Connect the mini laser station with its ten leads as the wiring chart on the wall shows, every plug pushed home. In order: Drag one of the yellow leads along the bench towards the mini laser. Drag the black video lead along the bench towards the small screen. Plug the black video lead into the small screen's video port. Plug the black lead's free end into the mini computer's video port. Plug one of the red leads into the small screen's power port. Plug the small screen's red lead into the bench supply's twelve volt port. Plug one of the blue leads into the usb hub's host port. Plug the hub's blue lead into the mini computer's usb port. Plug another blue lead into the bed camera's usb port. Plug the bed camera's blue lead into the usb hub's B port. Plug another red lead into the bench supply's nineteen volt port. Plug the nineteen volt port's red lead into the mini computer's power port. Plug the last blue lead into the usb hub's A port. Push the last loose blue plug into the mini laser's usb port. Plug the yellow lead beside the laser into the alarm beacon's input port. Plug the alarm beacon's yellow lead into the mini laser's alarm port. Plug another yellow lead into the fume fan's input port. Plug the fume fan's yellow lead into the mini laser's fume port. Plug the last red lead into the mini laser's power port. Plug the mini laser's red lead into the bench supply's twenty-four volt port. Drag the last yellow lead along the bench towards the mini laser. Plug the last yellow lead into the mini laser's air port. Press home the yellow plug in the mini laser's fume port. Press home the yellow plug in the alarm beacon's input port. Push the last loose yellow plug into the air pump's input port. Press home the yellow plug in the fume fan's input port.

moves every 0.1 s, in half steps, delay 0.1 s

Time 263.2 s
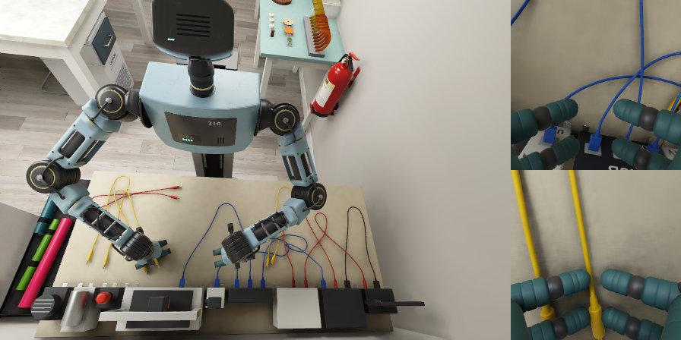C562 R431750280500600499588501548006t519489608i519511608m481512608r481488609e374668324 L505722277500600501598500522026t519521609i519479609m481479609r481522609e565680322

Rt500505500i500495500
Rt500505500i500496500
Rt500504501i500496501
Rt500505500i500495500
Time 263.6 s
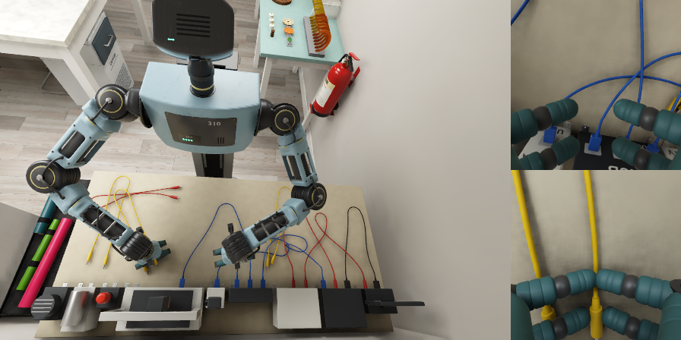C562 R430750280500600499588501548000t519494609i519507609m481513609r481488609e374668324 L505722277500600501598500522026t519521609i519479609m481479609r481522609e565680322

Rt500501500i500499500
R499508503499500498500t500503498i500496497m500495498r500505498
Rt500505496i500492494m500491495r500509495
R499506503t500507495i500489492m500489493r500511493
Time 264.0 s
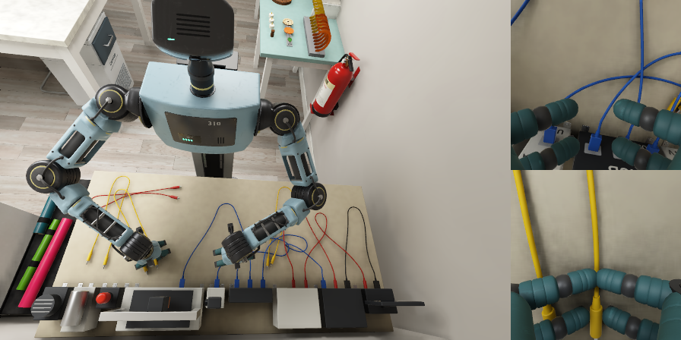C562 R430750280500600500588500548000t519495609i519507609m481512609r481488609e374668324 L505722277500600501598500522026t519521609i519479609m481479609r481522609e565680322

Rt500507495
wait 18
R499472503
R501444502500502500500
R504418500500514500500
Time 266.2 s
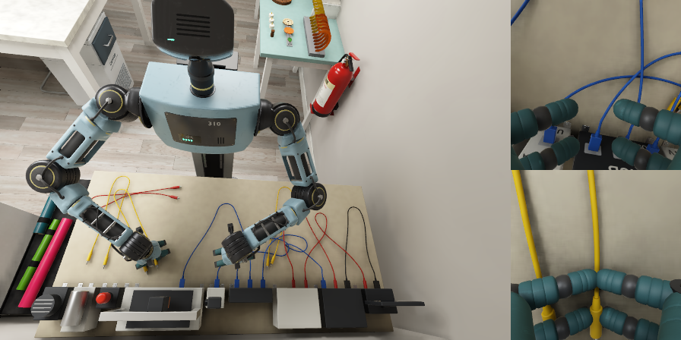C562 R430748280500600500588500548000t519495609i519507609m481510608r481490608e372667325 L505722277500600501598500522026t519521609i519479609m481479609r481522609e565680322

R511414499500530500500
R539422494497548499500
R568436485497560499500
R584466477499562498500
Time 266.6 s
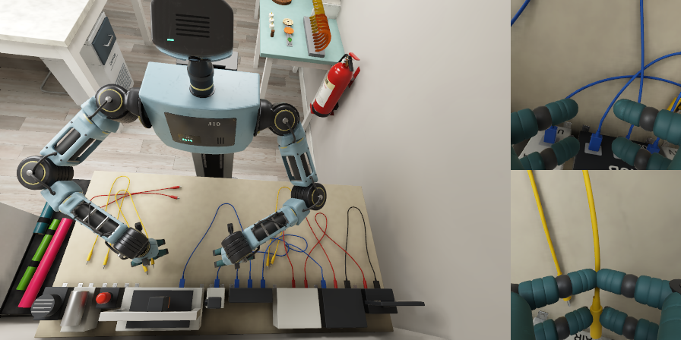C562 R432735280500600499594500534000t519495609i519507609m481510608r481490608e372664324 L505722277500600501598500522026t519521609i519479609m481479609r481522609e565680322

R582496471500554500500
R565526464500534500500
R546548462
R524552464497506499500
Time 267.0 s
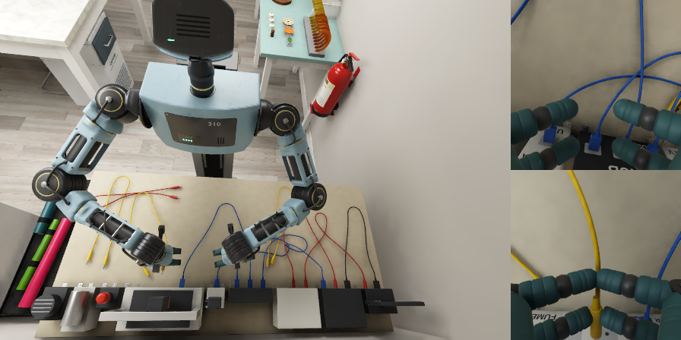C562 R446733274500600499600500502000t519495609i519507609m481510608r481490608e383667317 L505722277500600501598500522026t519521609i519479609m481479609r481522609e565680322

R510546471
R501528484497500499500
R499514494
hold
